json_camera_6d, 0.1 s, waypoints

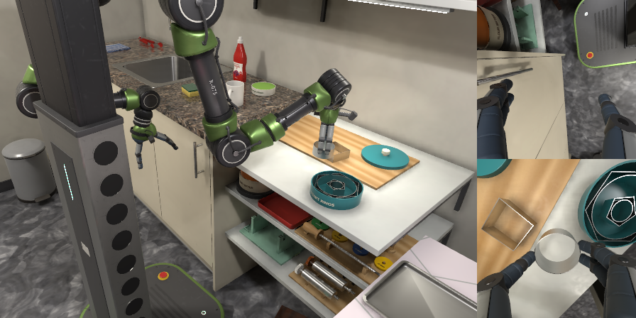R 283 -49 1218, -1 86 51, -23 49 -84, 63, tips 0 -40 145, 12 40 146, -12 40 146. L -310 -14 1409, 29 73 62, -83 52 -22, 126, tips 0 75 145, 12 -74 147, -12 -74 147. Base. Camera 1526, 2 -86 -50
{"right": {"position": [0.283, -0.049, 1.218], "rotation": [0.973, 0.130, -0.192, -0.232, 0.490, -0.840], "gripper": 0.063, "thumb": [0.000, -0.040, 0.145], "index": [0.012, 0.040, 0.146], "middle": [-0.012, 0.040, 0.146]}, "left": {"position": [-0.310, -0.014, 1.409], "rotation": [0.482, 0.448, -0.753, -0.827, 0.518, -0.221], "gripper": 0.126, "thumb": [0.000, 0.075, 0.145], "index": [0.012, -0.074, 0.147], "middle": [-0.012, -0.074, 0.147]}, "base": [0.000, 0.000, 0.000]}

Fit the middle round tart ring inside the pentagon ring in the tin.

{"right": {"position": [0.290, -0.021, 1.172], "rotation": [0.981, 0.111, -0.159, -0.193, 0.492, -0.849], "gripper": 0.049, "thumb": [0.000, -0.028, 0.143], "index": [0.012, 0.030, 0.145], "middle": [-0.012, 0.031, 0.145]}, "left": {"position": [-0.310, -0.015, 1.409], "rotation": [0.481, 0.450, -0.753, -0.827, 0.519, -0.218], "gripper": 0.126, "thumb": [0.000, 0.075, 0.145], "index": [0.012, -0.074, 0.147], "middle": [-0.012, -0.074, 0.147]}, "base": [0.000, 0.000, 0.000]}
